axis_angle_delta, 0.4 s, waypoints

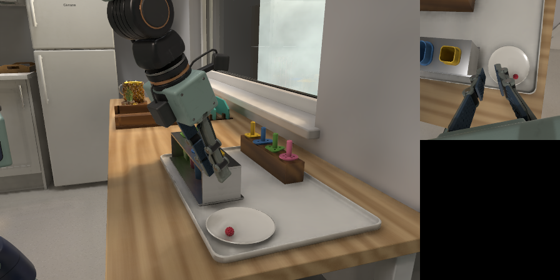R 391 -253 111, 46 3 -89, 5 -100 -1, 24. Camera 64 -686 323, 57 77 -29, 81 -59 -1

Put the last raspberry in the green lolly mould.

position: -2.9 -5.7 -4.7; rotation: 0.07 -0.99 -0.12 1.3
